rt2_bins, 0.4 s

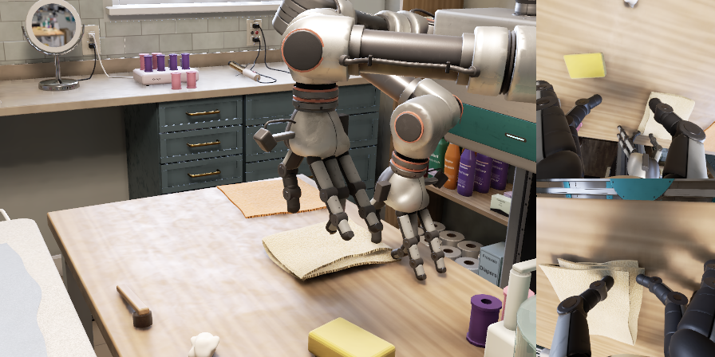R 401 67 27, 3 -21 -98, -14 97 -22, 31, tips 0 -26 145, 23 103 129, 0 23 146, -23 101 130. L 629 188 168, 0 1 -100, 12 -99 -1, 68, tips 0 44 145, 23 -100 131, 0 -43 147, -23 -100 131. Base. Camera 1076 928 506, -43 -84 -32, -89 45 1

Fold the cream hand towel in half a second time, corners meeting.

0 127 133 127 128 128 128 214 128 131 128 128 128 128 128 124 128 128 128 128 128 128 128 128 128 128 118 128 128 128 128 128 128 128 128 128 128 128 128 128 128 128
